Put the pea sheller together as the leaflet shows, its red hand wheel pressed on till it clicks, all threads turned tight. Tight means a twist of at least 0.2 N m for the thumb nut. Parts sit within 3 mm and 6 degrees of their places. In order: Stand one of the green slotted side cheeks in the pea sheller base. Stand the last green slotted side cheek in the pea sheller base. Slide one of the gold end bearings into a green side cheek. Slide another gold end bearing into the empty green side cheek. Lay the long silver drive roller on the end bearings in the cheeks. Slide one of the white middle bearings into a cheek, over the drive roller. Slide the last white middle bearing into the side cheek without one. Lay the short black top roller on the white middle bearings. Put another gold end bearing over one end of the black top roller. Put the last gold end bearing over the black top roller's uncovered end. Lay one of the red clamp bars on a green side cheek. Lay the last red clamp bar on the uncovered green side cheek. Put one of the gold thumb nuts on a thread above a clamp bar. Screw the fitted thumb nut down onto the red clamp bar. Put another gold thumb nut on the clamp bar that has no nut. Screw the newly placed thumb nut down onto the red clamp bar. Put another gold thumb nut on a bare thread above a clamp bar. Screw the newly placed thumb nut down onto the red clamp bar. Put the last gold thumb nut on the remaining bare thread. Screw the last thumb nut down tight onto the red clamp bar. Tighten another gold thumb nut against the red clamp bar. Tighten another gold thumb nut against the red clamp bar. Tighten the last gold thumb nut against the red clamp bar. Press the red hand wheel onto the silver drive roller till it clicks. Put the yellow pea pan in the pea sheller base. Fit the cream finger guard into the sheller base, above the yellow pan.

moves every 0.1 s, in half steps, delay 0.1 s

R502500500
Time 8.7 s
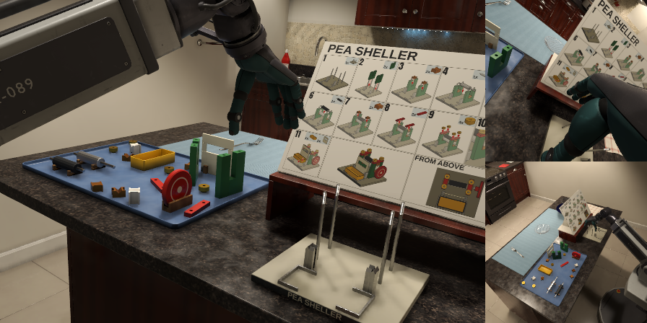C518 R510541431500600500575500566093t515490622i521603619m504605623r487605619l472601598e474502398

R502494500
R502482500e500482500
R502466500e500464500
R504452500e502452500
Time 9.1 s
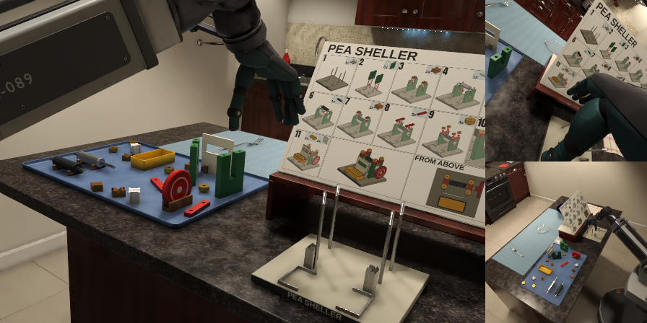C518 R510538431500600500575500566093t515490622i521603619m504605623r487605619l472601598e474500398

R504448500e502448500
R502446502e500446502
R502454502e500454502
R502468500e500466500
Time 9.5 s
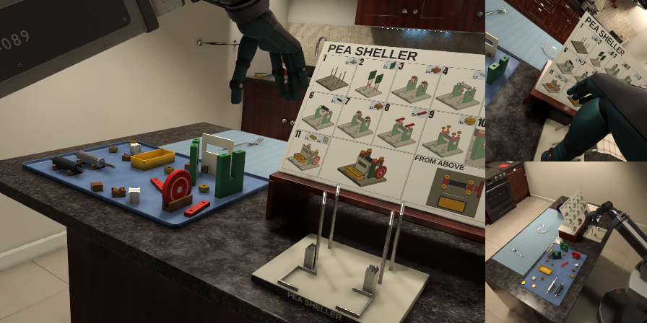C518 R511527431500600500575500566093t515490622i521603619m504605623r487605619l472601598e474489398

R502486500
hold
hold
hold
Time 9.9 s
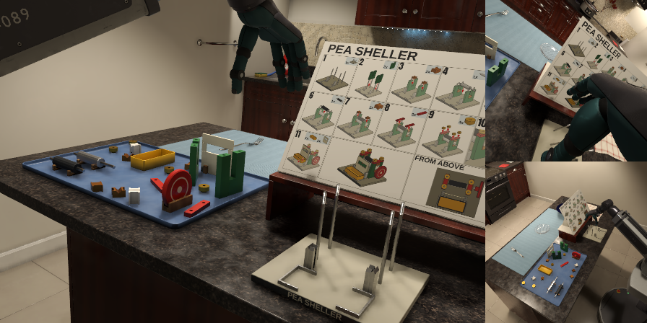C518 R510524431500600500575500566093t515490622i521603619m504605623r487605619l472601598e474485398

hold
R499504512500510500500t500501500i500499501m500498500r500498500l500499501
R496508526502522502500t500505500i500496501m500495500r500495500l500497502
R493516541502532502500t500508500i500492502m500492500r500492500l500494503
R490524549502536502500t500510500i500491503m500490500r500490500l500493504
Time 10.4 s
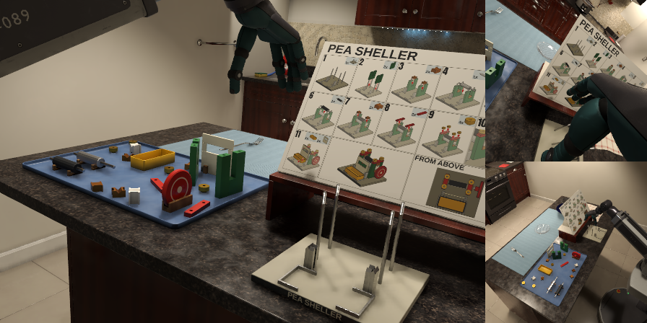C518 R510525434500600500579500561093t515492622i521602620m504603623r487603620l472600599e472485401

R488530557502538502500t500511500m500489500r500490500l501492504
R487534559502538502500t500511500i500494502m500489500r500489500l501493503
R487536561502538500500t500511500i500493501m500489500r500489500l501493503
R487536559504538500500t500509500i500491501m500489500r500489500l500492503
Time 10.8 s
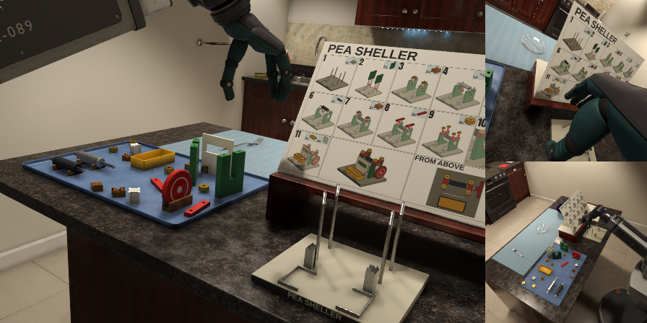C518 R507531445498600502593501537072t515505622i521593622m504590623r488590620l472591604e467490414

R487538561504540500500t500507500i500490500m500489500r500489500l500491503
R487538561502540502500t500505500i500489500m500489500r500489500l500490502
R487540561502540502500t500505500i500489500m500495500r500495500l500495501
R489540559504538500500t500506500i500495500m500496500r500496500l500496501
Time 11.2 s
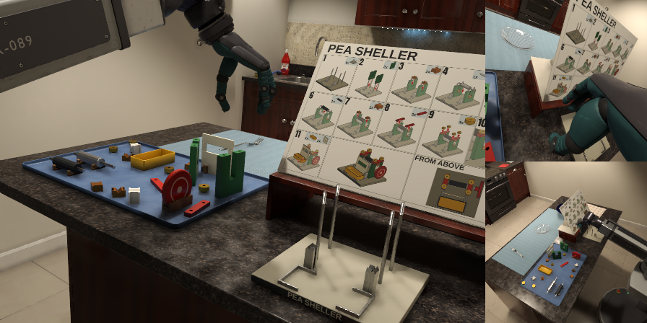C518 R504539458499600504600500509049t515515622i521580623m504576623r488576620l472580607e462496430

R487540559504538500500t500507500i500495500l500497501
R487540559502538500500t501507498i500494499m500495499
R488542557502540500500t500497500i500499500m500499500l500499500
R488542555504540500500t500498500i500500501l500499500
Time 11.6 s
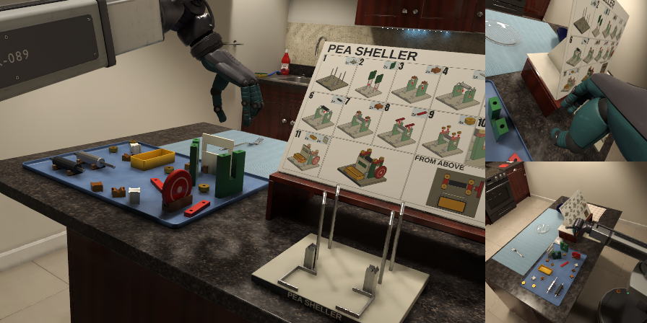C518 R501547470501600506598500481034t515522622i521572623m504572623r488572620l472575608e459503448

R488542553504538500500t499500500i500501500m500502500
R490540549502538500500t501518496i500492499m500496499
R491540545502538500500t500503500i500500499m500501500
R491540541502538500500t500498501i500502500
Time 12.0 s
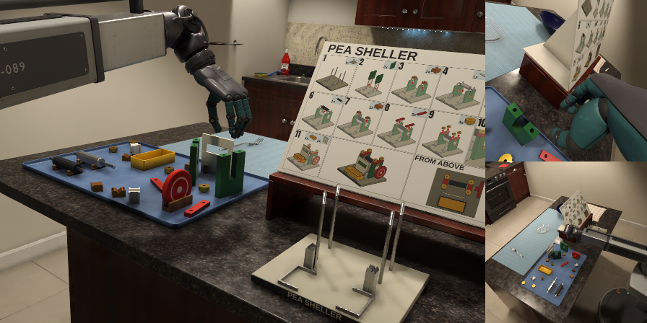C518 R498556481504600508589500454031t515525621i521570623m504571623r488572620l472574608e458510465

R494534529502534500500
R497526518502526500500
R501512508502514500500
R502504502
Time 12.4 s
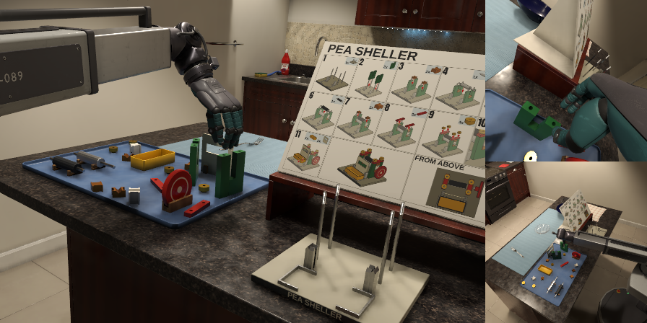C518 R496563488507599508575500434034t515523622i521572623m504572623r488572620l472574608e459516477

hold
hold
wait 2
R504498498
hold
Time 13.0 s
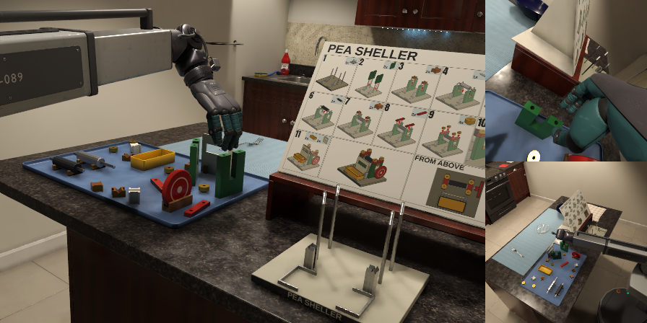C518 R496564488507599508574500433034t515523622i521572623m504572623r488572620l472574608e459516478

hold
hold
R502516500
R504532498
R504540498
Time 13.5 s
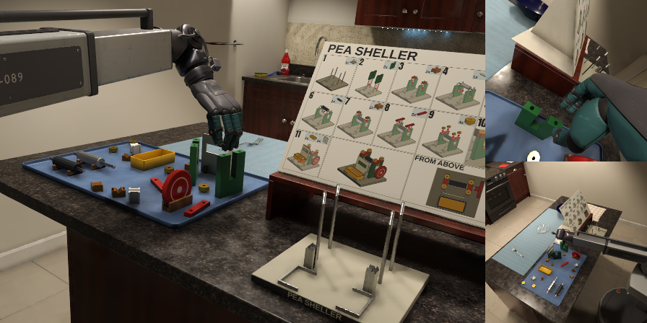C518 R496564488507599508574500433034t515523622i521572623m504572623r488572620l472574608e459517478

R502540498
R502534498
R502528498
R502516498
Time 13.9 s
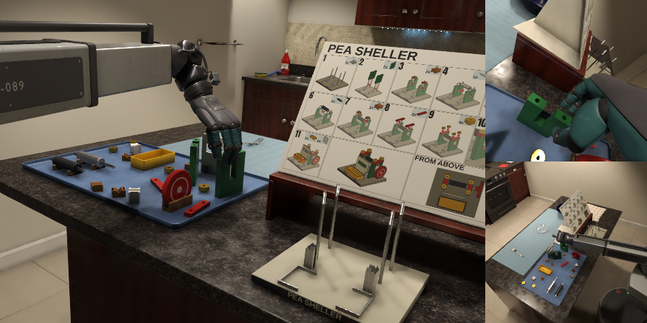C518 R497573488507599508574500433034t515523622i521572623m504572623r488572620l472574608e459524477

hold
R502500500
hold
Rt500502500i500499500m500498500r500497500l500496500
Rt500505500i500496500m500495500r500494500l500493500
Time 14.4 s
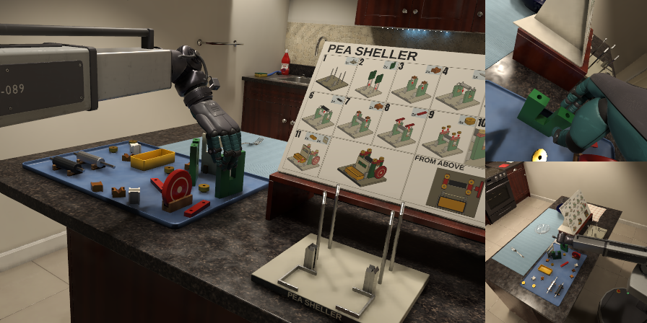C518 R497575488507599508574500433034t515523622i521572623m504572623r488572620l472574608e459526477

Rt500505500r500494500l500493500
Rt500505500i500496500m500495500r500494500l500494500
Rt500504500i500496500m500495500r500494500l500494500
Rt500504500i500496500m500495500r500494500
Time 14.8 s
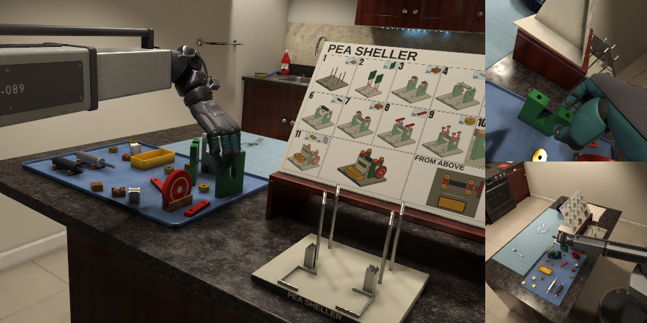C518 R497575488507599508574500433023t515529622i521567623m504566623r488565620l472566608e459526477

Rt500504500i500495500m500495500r500494500l500496500
Rt500505500i500495499m500495500r500494500l500496500
Rt500505500i500495499m500495500r500494500l500496500
Rt500500499m500500499r500494500l500496500
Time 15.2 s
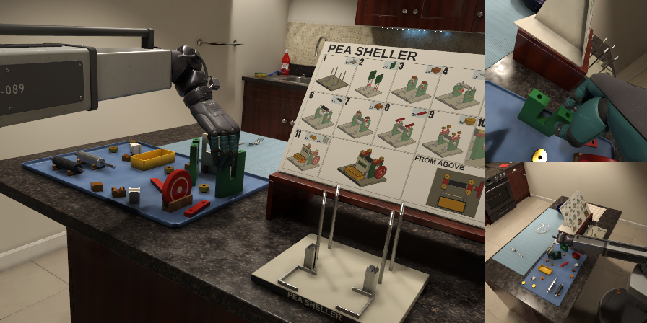C518 R497575488507599508574500433014t515532622i521561622m504561623r488557620l472560608e459526477

Rt500507497i499500500m500498499r500501500l500499500
Rt502521491i499494498m500494497
Rt504532485i499486496m501490496
Rt505533483i500482494m501488495
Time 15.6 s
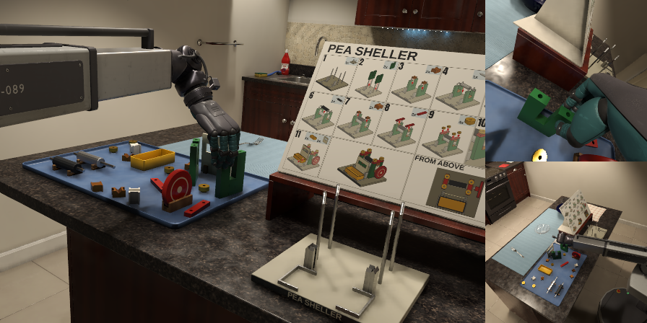C518 R497575488507599508574500433011t515535621i520561622m504561623r488556620l472558608e459526477

Rt504531484m501487495
Ri499480493m500486494r500499500
hold
Ri498481494
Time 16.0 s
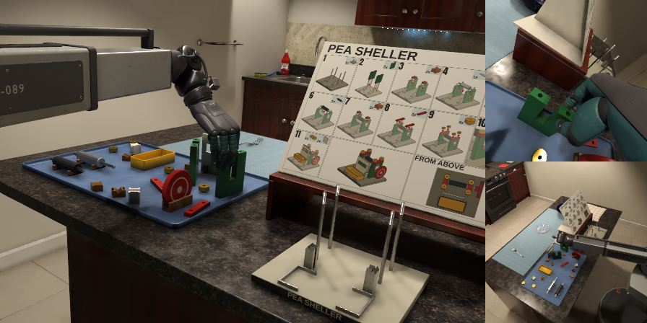C518 R497575488507599508574500433010t515536621i521561622m504561623r488556620l472558608e459526477

hold
Rr500506500l501506500
Rr501506500l500509500
Ri500484495r501506500l501510500
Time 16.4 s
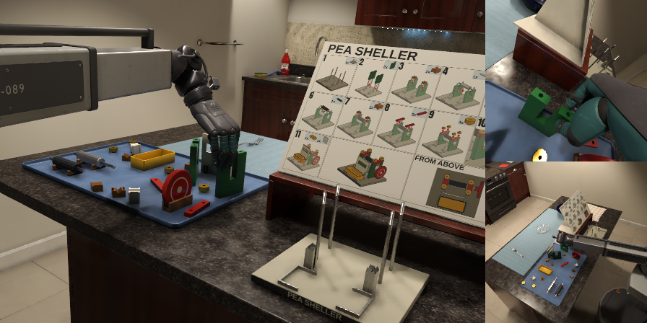C518 R497575488507599508574500433010t515536621i520561622m503561623r488559620l472561608e459526477

Rr501506499l501510500
Rr500506499l501509499
Rr500508500l500509499
Rr499510500l499509499
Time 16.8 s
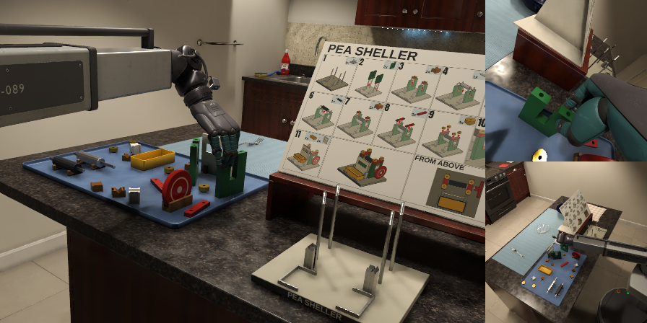C518 R497575488507599508574500433010t515536621i520562622m503561623r488567619l473574608e459526477

Rr499510500l499507499
hold
hold
R502478498
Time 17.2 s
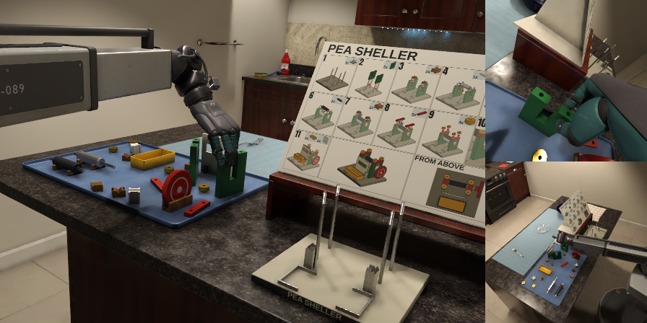C518 R497575488507599508574500433010t515536621i520562622m503561623r487577619l472582606e459526477

R503456492
R508434469502498498500
R512426443
R518426422502498498500
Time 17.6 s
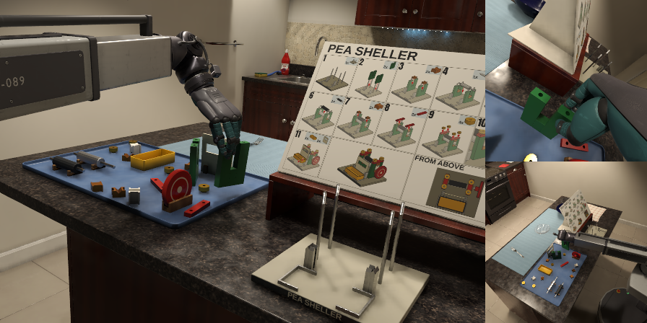C518 R497565484508599509575500433010t516536621i520562623m503561623r487578619l472582606e459519475

R521434410502498498500
R525444406502498498500
R529450403502498498500
R533454405502498498500
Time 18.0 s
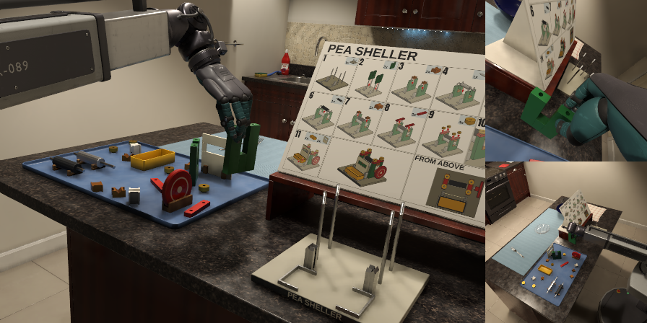C518 R502552466509599510576500435010t516536621i520562623m503561623r487578619l472582606e461508457

R537456405502498498500
R545458404502498498500
R551460406502498496500
R557462409502498496500
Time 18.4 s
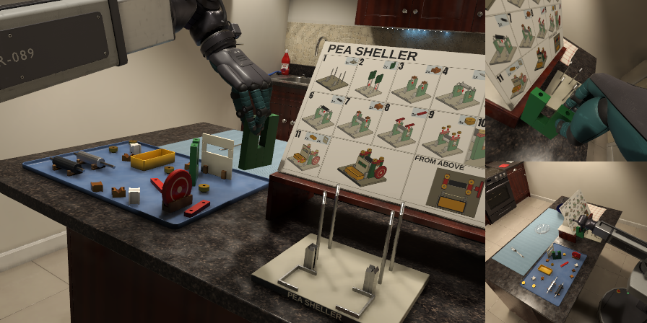C518 R510543446509599512577501436010t516537621i520562623m503561623r487578619l472582606e465501438

R561466413502498498500
R570472416502496498500
R576478420502496496500
R580488426502498496500
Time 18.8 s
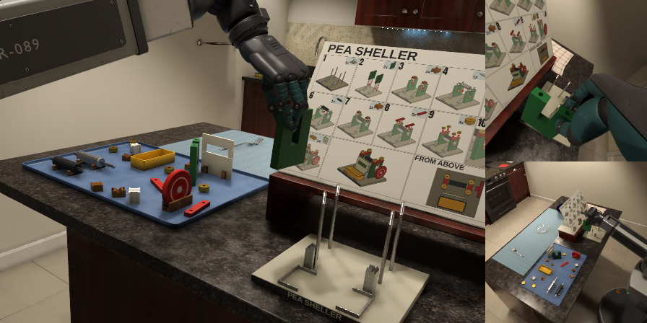C518 R523537428510598514579501438010t516537621i520562623m503561623r487578619l472582606e475495421

R579498434504498496500
R562510451
R540520471502498498500
R519516488
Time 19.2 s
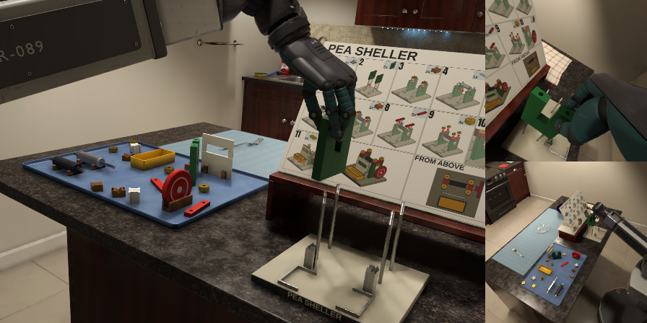C518 R537537416512598517579501439010t516537621i520562623m503561623r487578619l472582606e486495409

hold
hold
hold
hold
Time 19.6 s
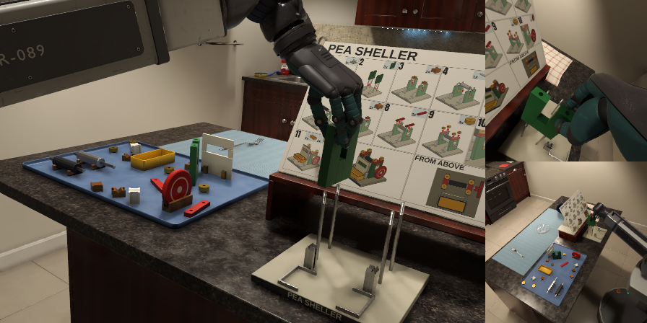C518 R538539415512598517580501440010t516537621i520562623m503561623r487578619l472582606e488497407

hold
R500500502
hold
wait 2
R502500500498494496500
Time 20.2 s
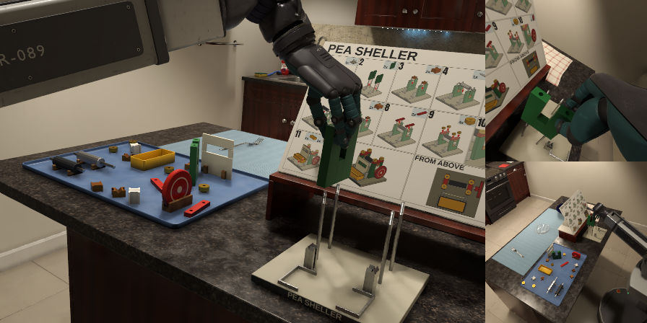C518 R538539415512598517580501440010t516537621i520562623m503561623r487578619l472582606e488497408

R500502500494490494500
R498502500494488494500
R498502502494488496500
R498504502496492498500
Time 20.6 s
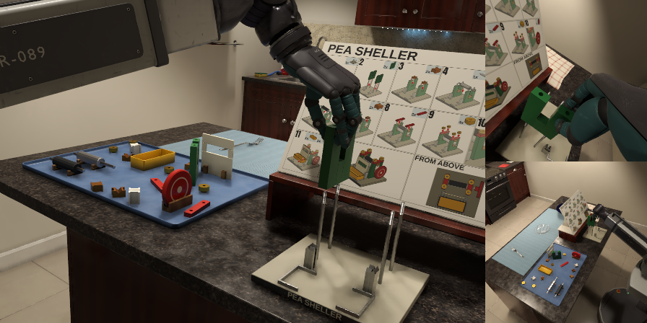C518 R538539415514598514584496445010t516537621i520562623m503561623r487578619l472582606e486499407

R500506502
R502506500
R502504500
R502504500
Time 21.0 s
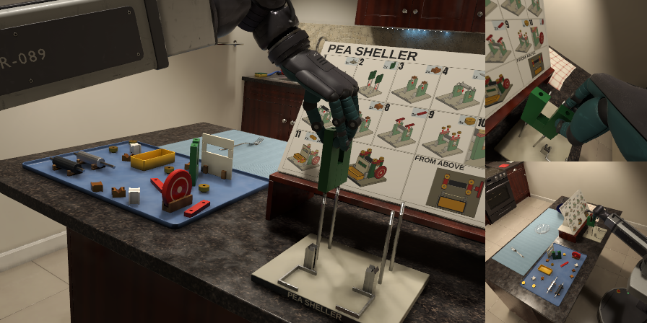C518 R538541415514598513585495448010t516537621i520562623m503561623r487578619l472582606e485500407

hold
R502504500
R502508500
R502510500
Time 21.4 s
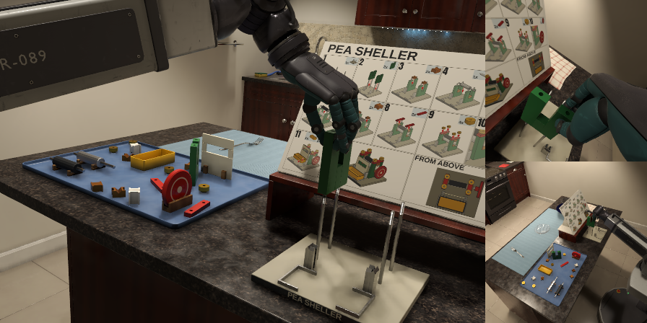C518 R538542416514598513585495448010t516537621i520562623m503561623r487578619l472582606e485501407

R500508500
hold
hold
hold
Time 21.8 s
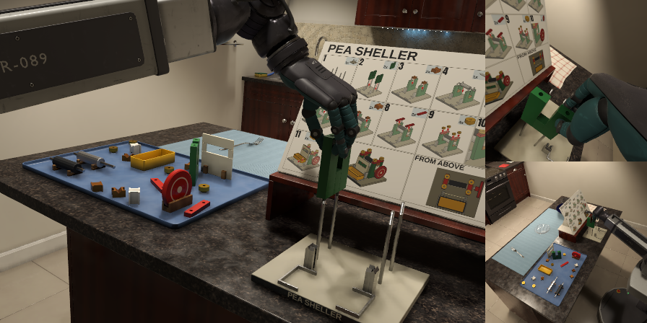C518 R537543416514598513585495447010t516537621i520562623m503561623r487578619l472582606e485502407

R502514500
R502530500
R502542500
R502546500
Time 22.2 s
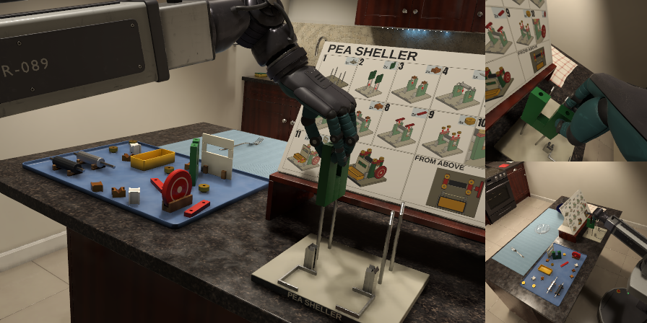C518 R538548416514598513585495448010t516537621i520562623m503561623r487578619l472582606e485505407

R502548500
R502548500
R502548500
R500548500
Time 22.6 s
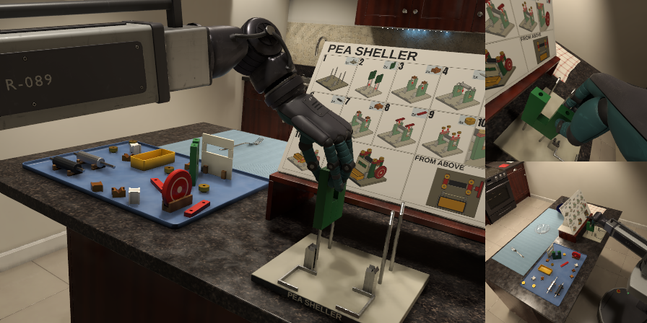C518 R538558416514598513585494448010t516537621i520562623m503561623r487578619l472582606e485513407

R500546502
R500546502
R502542500
R502536500
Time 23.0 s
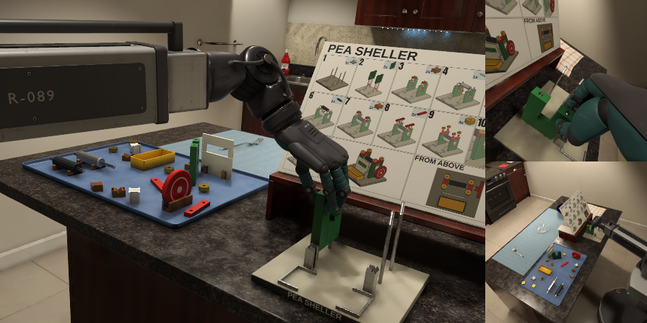C518 R538568416514598513585494448010t516537621i520562623m503561623r487578619l472582606e484521407

R502520500
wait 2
R502502502t502524489i500487497m501490496r500502500
Rt501508497i500496499m500497499r500501500
Rt500499500i500501500m500501500
Rl500501500
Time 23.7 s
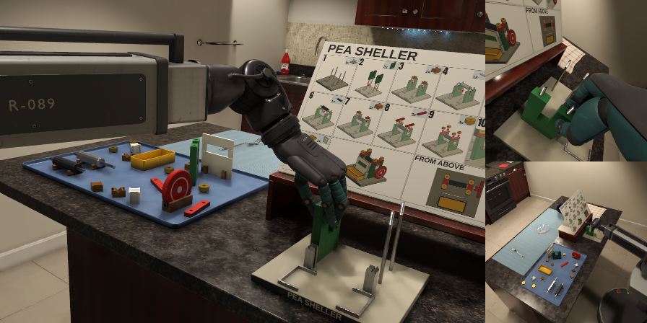C518 R538572416514598513585494447011t516536622i519562623m503561623r487579619l472582606e485525407

Ri500501500m500501500r500501500l500502500
R502500500t500500499i500501500m500501500
Rt500497500i500503500m500503500r500503500l500503499
Rt500492500i500508500m500507499r500506500l500506498
Ri501506500m501506500l500504499
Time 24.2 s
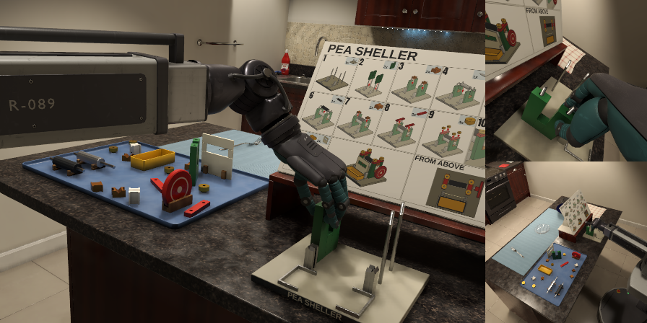C518 R538572416514598513585494448016t516534621i519565623m503564623r487580619l472584606e485525407

Ri501503500r500502500
R502496500t499498500i501499500m501501500
R502478500t499496501i501502500m500503500r500502500l500502499
R500456502500498500500i501501500r500502500l500501500
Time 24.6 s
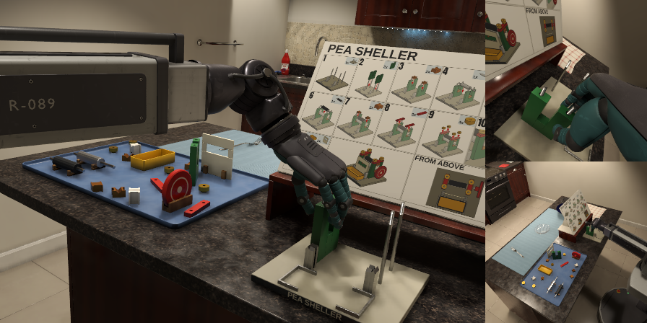C518 R538572416514598513585494448028t516527622i520571623m504569623r487584619l472588605e485525407

R495432510500496502500t500497500m500502500r500501500
R486420525498492502500r500498500l500498501
R470426550496488502500
R457440572496486504500r500497500l500497501
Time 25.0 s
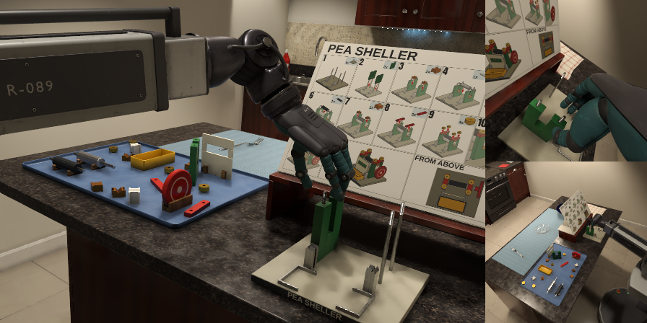C518 R536559418513598513586495450034t515523622i521572623m504572623r487585619l472588605e483515408

R449458586496484504500r500497500
R445472593496484504500r500497500l500498501
R441482595496484504500r500497500l500498501
R439490597496486504500r500497500l500497501
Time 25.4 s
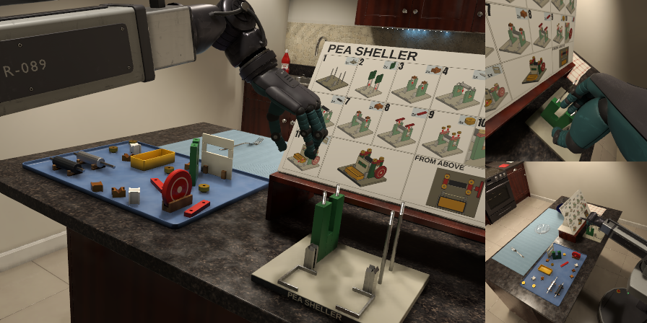C518 R526549434510599511591495459034t515523622i521572623m504572623r487582619l472585605e476506420

R441498595496486504500r500497500
R441502595496486504500r500497500l500497501
R441506595498486504500r500497500
R441508595498486504500r500497500l500497501
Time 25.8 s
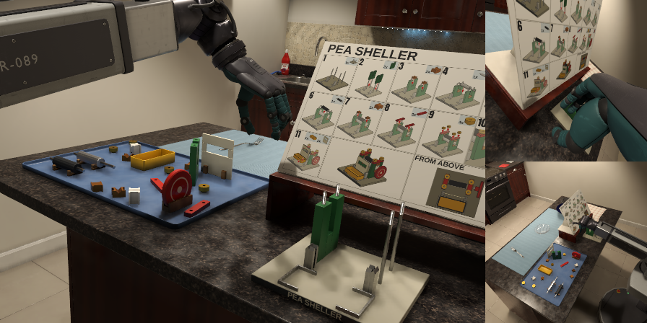C518 R513548454507599508595496469034t515523622i521572623m504572623r487578619l472582606e467504436

R441512595496486504500r500497500
R443514593496486502500r500497500l500497500
R443518593496486502500r500497500
R443520593498486504500l500497500
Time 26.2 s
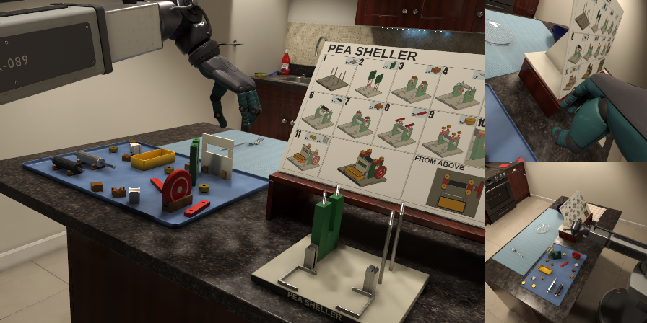C518 R500550474504600506598497478034t515523622i521572623m504572623r487575619l472579607e457505452

R443524593498486504500
R445528591496484504500l500498501
R445536589496484502500l501498501
R450540578496484502500
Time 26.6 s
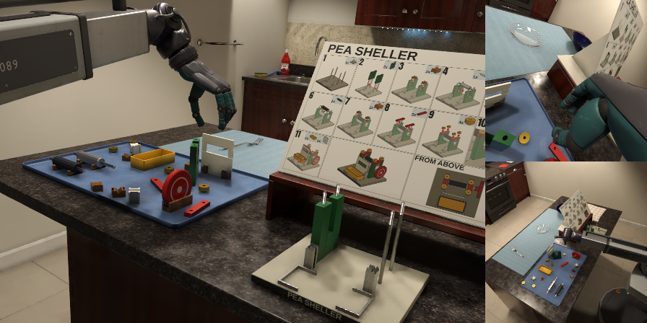C518 R487555493502600503599498489034t515523622i521572623m504572623r487573619l472576607e448509468

R464540557496486502500
R481534534498490504500
R495520512
hold
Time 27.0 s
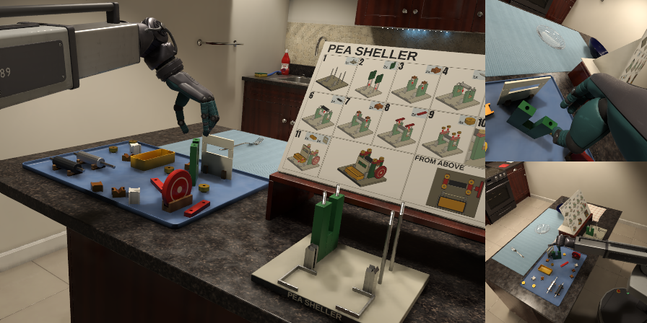C518 R479563505500600500600500498034t515523622i521572623m504572623r487573619l473574608e442515479

hold
R502498498500498500500
hold
R504510500
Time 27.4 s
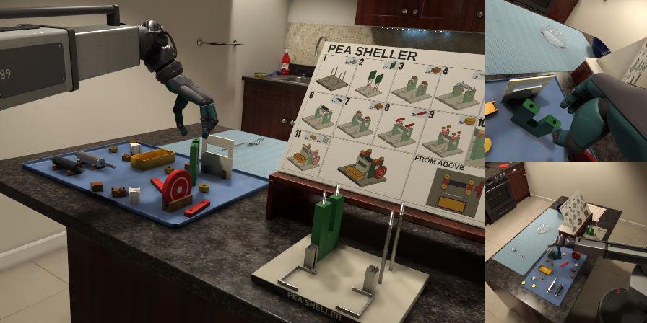C518 R478563506500600500600500499034t515523622i521572623m504572623r487573619l473574608e442516479

R504524500
R504536498
R502540498
R502538498
